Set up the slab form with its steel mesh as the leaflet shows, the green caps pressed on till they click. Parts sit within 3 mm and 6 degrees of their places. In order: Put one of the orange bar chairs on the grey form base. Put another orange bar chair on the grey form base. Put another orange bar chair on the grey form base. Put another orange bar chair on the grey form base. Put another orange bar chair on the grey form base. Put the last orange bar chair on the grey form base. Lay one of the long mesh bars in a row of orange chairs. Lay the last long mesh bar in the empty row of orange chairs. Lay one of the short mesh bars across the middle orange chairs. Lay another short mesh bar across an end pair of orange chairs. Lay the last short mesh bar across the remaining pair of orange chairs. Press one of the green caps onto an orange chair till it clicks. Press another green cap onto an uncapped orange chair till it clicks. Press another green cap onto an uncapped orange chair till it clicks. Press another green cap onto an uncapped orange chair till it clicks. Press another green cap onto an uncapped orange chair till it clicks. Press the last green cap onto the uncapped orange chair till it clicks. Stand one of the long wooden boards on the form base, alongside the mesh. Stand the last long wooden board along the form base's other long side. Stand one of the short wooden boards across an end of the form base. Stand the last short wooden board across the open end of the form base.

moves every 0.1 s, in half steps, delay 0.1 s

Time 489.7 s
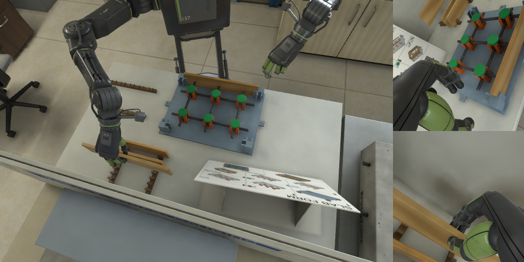C563 R422686319501600504472504404007t515535624i523557625m506557625r490543556l478542551e388638408 L555682400501600500581499559049t515485624i524421625m506422625r490460566l478460560e612661471

R602486544514500498500e548478481
R602490544514500498500e550486482
R600496546515500496500e556488481
R599502544515500496500
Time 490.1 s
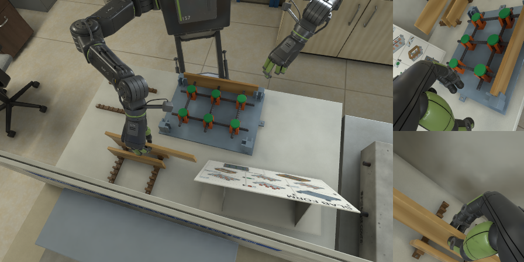C563 R444683328503599514472514405007t515535624i523557625m506557625r490543556l478542551e397634404 L555682400501600501581499559049t515485624i524421625m506422625r490460566l478460560e612661471

R600504543515500496500
R600508543515500496500
R600510543514500498500
R595518542514500498500e570506489
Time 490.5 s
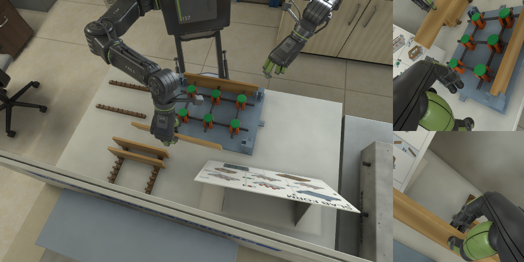C563 R466685337506597525473525407007t515535624i523557625m506557625r490543556l478542551e410633400 L555682400501600501581499559049t515485624i524421625m506422625r490460566l478460560e612661471

R588526539514500495500t501512496m499492496e567510489
R568532529514500495500
R541536518512500497500
R516528509508500499500
